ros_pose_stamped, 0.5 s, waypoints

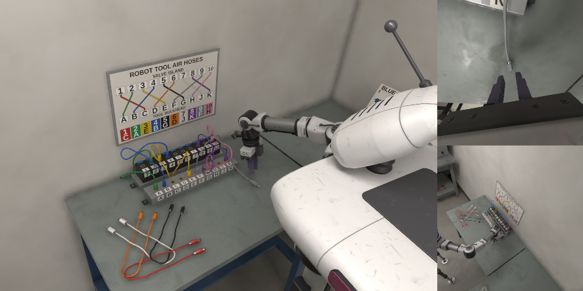R 753 -158 85, -18 -11 -98, 52 -85 0, 24. Base. Camera -142 542 1025, 69 -41 -60, -47 -88 6
pose: {position: {x: 0.7529, y: -0.1577, z: 0.0849}, orientation: {x: 0.957, y: 0.271, z: -0.102, w: 0.031}}
gripper: {position: 0.0242}
base: {forward: 0.0000, left: 0.0000, turn_left: 0.000}

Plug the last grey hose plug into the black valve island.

pose: {position: {x: 0.7465, y: -0.1621, z: 0.0197}, orientation: {x: 0.957, y: 0.243, z: -0.152, w: 0.043}}
base: {forward: 0.0001, left: -0.0001, turn_left: 0.000}
